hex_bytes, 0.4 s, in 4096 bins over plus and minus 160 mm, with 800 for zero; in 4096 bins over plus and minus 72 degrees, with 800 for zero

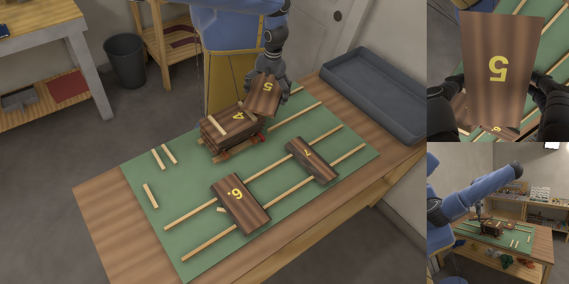R 211 833 864, 1 100 -1, 93 -2 -37, 125, tips 0 -76 177, 15 72 178, -15 72 178. Base. Camera 1032, 1 80 60, 100 -1 0

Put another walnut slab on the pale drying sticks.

36B5277FF8007F1AB3461800800800800800800800800800800800800
